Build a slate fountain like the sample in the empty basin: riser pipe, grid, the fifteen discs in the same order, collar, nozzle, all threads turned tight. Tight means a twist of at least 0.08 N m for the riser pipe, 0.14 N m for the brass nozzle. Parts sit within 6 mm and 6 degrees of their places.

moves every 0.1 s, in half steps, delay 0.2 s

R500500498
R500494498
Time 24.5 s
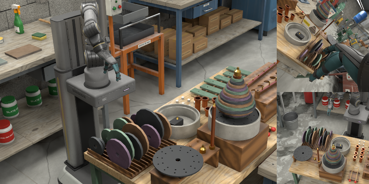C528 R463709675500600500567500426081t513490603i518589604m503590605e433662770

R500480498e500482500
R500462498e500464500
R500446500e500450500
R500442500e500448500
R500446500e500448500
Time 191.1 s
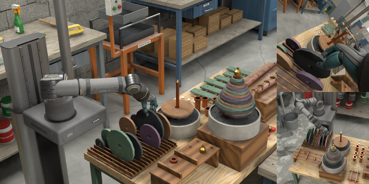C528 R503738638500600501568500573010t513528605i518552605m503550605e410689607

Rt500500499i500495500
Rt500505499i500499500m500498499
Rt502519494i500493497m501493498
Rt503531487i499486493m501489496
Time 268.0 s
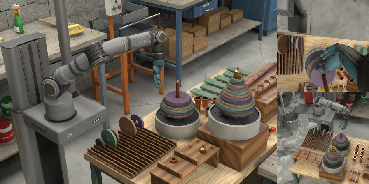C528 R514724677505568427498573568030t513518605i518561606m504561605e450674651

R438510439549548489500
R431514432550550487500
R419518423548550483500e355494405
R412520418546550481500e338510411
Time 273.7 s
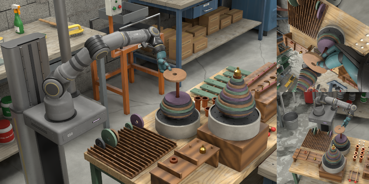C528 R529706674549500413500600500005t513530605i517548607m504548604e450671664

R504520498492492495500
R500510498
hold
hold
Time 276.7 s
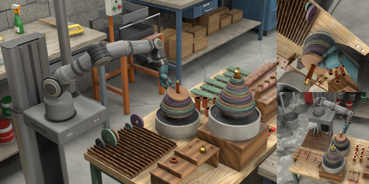C528 R531729675554533423481594527005t511530605i515547606m504548605e453676656

hold
R498498498t501511497i502490497m500496499
Rt500499500i500499500m500499500
R498496500i499501500m500501500
Rt500499500i499501500m500501500
R498494500t500498499i499501499m500502499
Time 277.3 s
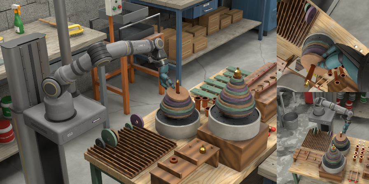C528 R531729675554535423480594529007t511529605i516548607m503549606e453676656

R496494502t500497500i499502499m500502499
R491492509t501492500i500510498m500509499
R484490518t501490500i502515497m500513499
R479488526t501493500i503513497m500514499
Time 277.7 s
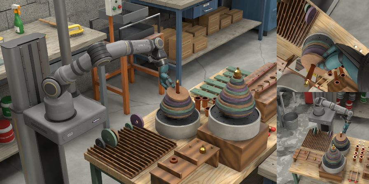C528 R530728675553535423480593529012t511527604i514551606m503552605e453676656

R477488530i503507499m500511500
R479480528500506500500i502499501
R479472524502514502500i501496502m500497501
R473464509508528505500m500493501e503502512
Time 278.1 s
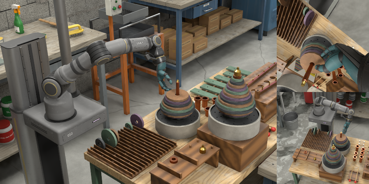C528 R528727679554535423480594529035t512519604i517565604m503567604e452675658

R461464492515538508500i500497500
R442480462527546511500m500496500
R426498438539550514500i500499500
R414512421545552513500
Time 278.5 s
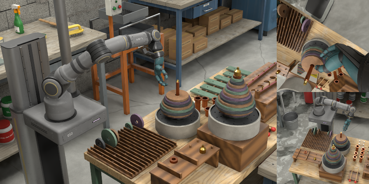C528 R522722682542540418482592535031t512518604i518561605m503562605e452674660

R410518414549552511500e426472396
R409520412552552507500e413476392
R409520412552552503500e396482395
R407520412552552499500
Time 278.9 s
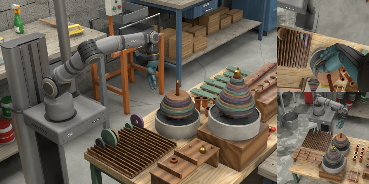C528 R508723670514562422490579561030t512518604i518561605m503561605e443669646

R405522412553552497500
R405522412551552493500
R405522412549552489500e345528424
R405522412548552483500
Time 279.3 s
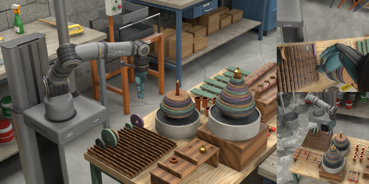C528 R491728656493583444512556582030t512518604i518561605m503561605e423666628

R403522411546552481500
R405522412545550476500
R408524418541548476500
R423538432532540479500
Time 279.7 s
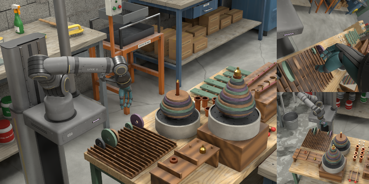C528 R474732641488596475543528586030t512518604i518561605m503561605e395672616

R441552450522530484500
R467560470513518489500
R486556484
R497538494
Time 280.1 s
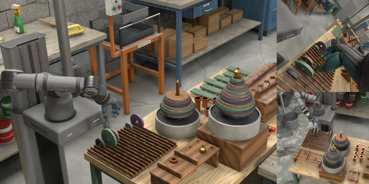C528 R460739630498600498565503576030t512518604i518561605m503561605e369685617

hold
R500506500
hold
hold
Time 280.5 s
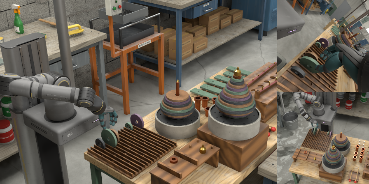C528 R459746628501600500568499573030t512518604i518561605m503561605e366689617

hold
hold
hold
R502500500
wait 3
R502518498t501503500i500497500m500497500
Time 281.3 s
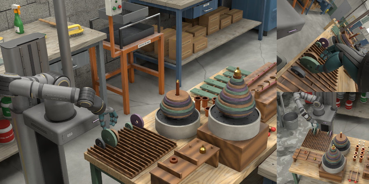C528 R459747628501600500568500573030t512518604i518561605m503561605e366689617

R502534498t501505500i500495500m500495500
R502544500i500495500m500495500
R500542500t500505500i500495500m500495500
R500528500t500504500i500495500m500495500
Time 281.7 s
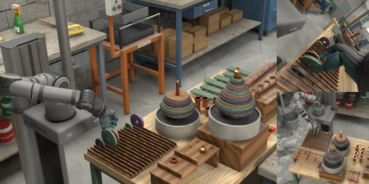C528 R459750628501600500568499573024t513521605i518557605m503558605e367689616

Rt500504500i500495500m500495500
Rt500504500i500494500m500495500
Rt500504500i500494500m500495500
Rt500505500i500494500m500495500
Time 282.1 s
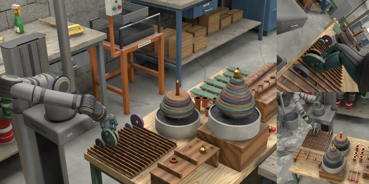C528 R459755629501600500568499573013t513526605i518551606m503552605e367690615

Rt499500500i500498500m500495500
Rt500502499i500497499m500499499
Rt501510496i500493497m500498498
Rt502519493i499489495m500496497
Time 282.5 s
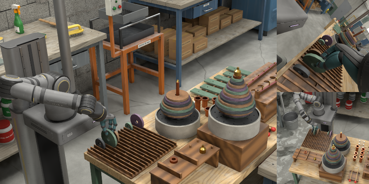C528 R459755629501600500568499573009t513526605i518548606m503547606e367690615

Rt502522491i499487494m500494497
Rt502521492
R502496498
R502482498
